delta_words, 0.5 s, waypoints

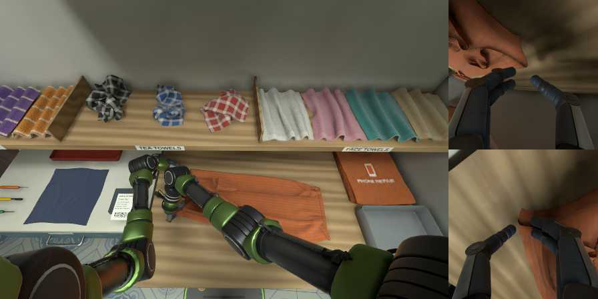R -209 901 304, -4 100 5, 39 -3 92, 24, tips 0 -21 145, 12 20 147, -12 20 147. L -217 867 507, 62 75 22, -60 27 75, 24, tips 0 21 145, 12 -20 146, -12 -20 146. Base. Head 0 54. Camera 933, 0 82 58, 100 0 0

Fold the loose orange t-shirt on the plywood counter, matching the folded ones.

R down 9 open 3t500498501i500501500m500502500 L left 3 down 1 tipright 1 open 3t500502501i500499500m500498501 B500500500 E500500
